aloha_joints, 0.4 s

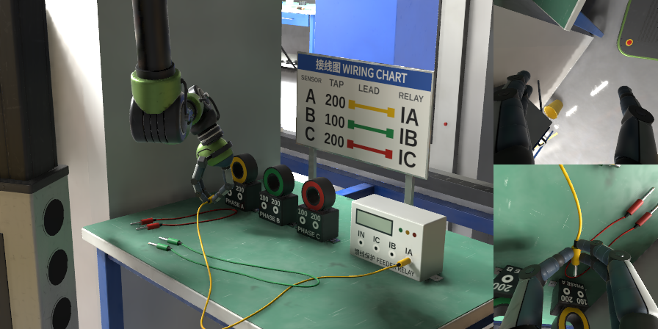R joints -12 3 86 -33 -92 -80, 479 -182 84, 3 12 -99, -3 99 12, 5, tips 0 -12 144, 12 10 146, -12 11 146. L joints -1 -31 124 0 -109 0, 287 220 137, 40 0 -92, -92 0 -40, 126, tips 0 75 145, 12 -74 147, -12 -74 147. Torso joints 842. Base. Camera -1151 -805 681, 91 30 -28, 31 -95 0
[-0.009, -0.544, 2.157, -0.001, -1.902, 0.007, 1.00, 0.000, 0.075, 0.145, 0.012, -0.074, 0.147, -0.012, -0.074, 0.147, -0.206, 0.050, 1.493, -0.573, -1.614, -1.390, 0.04, 0.000, -0.012, 0.144, 0.012, 0.010, 0.146, -0.012, 0.011, 0.146, 0.842, 0.000, 0.000, 0.000]

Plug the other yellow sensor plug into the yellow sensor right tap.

[-0.009, -0.545, 2.157, -0.001, -1.901, 0.007, 1.00, 0.000, 0.075, 0.145, 0.012, -0.074, 0.147, -0.012, -0.074, 0.147, -0.173, 0.272, 1.187, -0.447, -1.707, -1.008, 0.00, 0.000, 0.013, 0.131, 0.012, -0.009, 0.137, -0.012, -0.011, 0.136, 0.842, 0.000, 0.000, 0.000]
